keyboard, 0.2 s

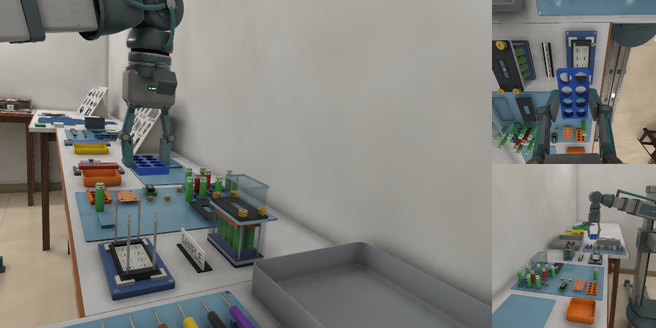R -151 108 539, 0 100 1, -85 0 -52, 45. Base. Camera 1086, 2 19 98, 100 -9 0

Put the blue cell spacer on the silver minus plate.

> a2 f37 s14 x6
